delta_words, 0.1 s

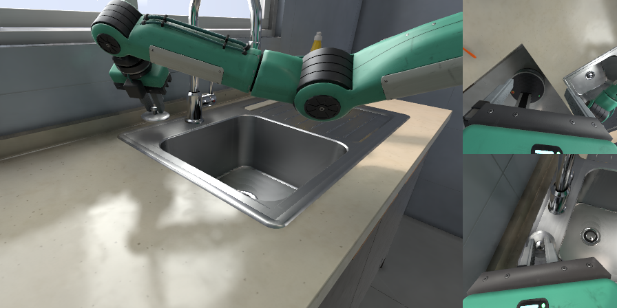R -173 205 652, 11 83 55, 98 1 -21, 19. L -16 -104 125, 0 100 0, -5 0 100, 110. Camera 1072, 2 44 90, 100 -5 0

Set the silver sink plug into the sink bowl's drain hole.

R right 9 up 15 near 15 tipaway 4 ccw 8 tipright 1 close 19 L away 1 tipaway 0
